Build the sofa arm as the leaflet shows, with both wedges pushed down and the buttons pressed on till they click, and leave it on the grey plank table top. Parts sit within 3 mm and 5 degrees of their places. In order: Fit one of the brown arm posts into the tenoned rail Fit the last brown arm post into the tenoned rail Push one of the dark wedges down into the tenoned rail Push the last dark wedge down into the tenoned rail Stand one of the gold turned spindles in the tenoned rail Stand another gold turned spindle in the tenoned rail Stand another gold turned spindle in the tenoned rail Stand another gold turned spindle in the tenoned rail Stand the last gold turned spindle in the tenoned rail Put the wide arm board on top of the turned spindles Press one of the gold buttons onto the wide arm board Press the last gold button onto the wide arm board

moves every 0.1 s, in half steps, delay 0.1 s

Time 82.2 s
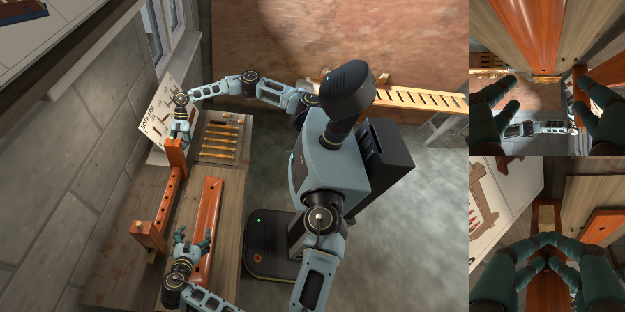C553 R448698411495580440599498489000t518497630i519507631m481509630r481491630e525645462 L473699316511556582401500513072t519544631i519456631m481456631r481544631e538654243

R503502501516500498500
R503500501516500498500
R503500501515500499500
R503500501514500497500
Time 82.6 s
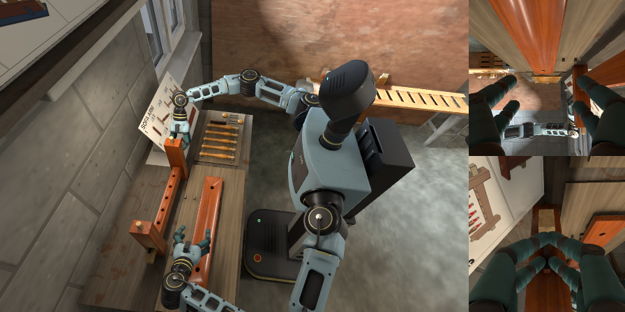C553 R448698411496585448599498489000t518497630i519507631m481509630r481491630e524642460 L473699316511556582401500513072t519544631i519456631m481456631r481544631e538654243

R503500501516500498500
R503500501516500498500
R504502499516500498500
R504502501516500497500
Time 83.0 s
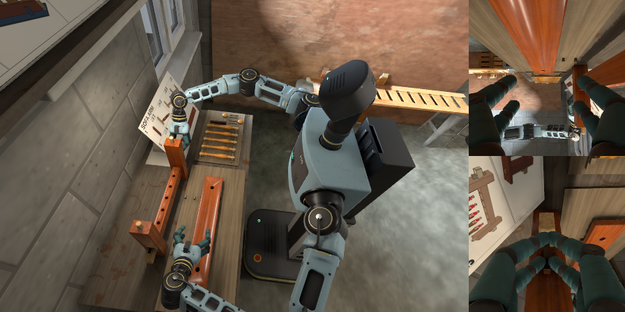C553 R448699411497589455599498489000t518497630i519507631m481509630r481491630e523640458 L473699316511556582401500513072t519544631i519456631m481456631r481544631e538654243

R504502501516500497500
R503502501516500498500
R502502499516500498500
R502504499516500498500
